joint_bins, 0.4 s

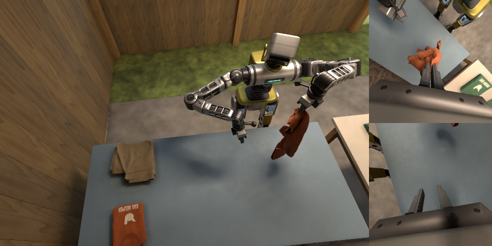R joints 60 71 -59 131 -98 82 -36, 360 -225 215, 17 21 -96, 98 4 18, 32. L joints 133 9 -93 66 -48 110 -90, 396 13 531, -4 -2 -100, -44 90 0, 5. Torso joints 474. Base. Camera 934 -557 1426, -52 0 -85, 11 99 -6

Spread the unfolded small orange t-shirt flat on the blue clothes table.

128 128 128 128 128 128 128 75 125 133 138 148 114 121 94 0 128 128 128 128
